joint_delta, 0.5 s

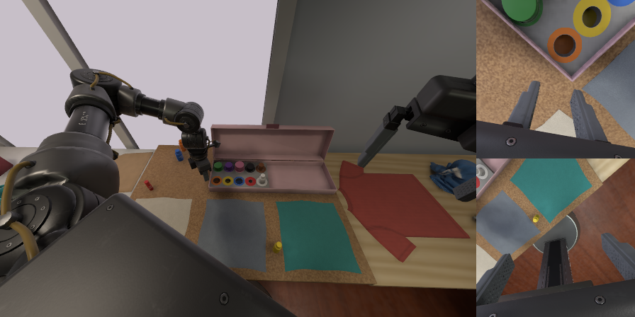R joints 161 14 -123 118 -44 55 -163, 371 -109 1279, 0 0 -100, 0 -100 0, 110. L joints 99 58 -119 120 -69 -7 118, 415 384 902, 1 0 -100, -52 -85 0, 40. Torso joints 769. Base. Head 30 47. Camera 119 40 1465, 59 34 -73, 50 -87 0

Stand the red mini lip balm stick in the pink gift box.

L516681492516468485340500 B500500500 E500501
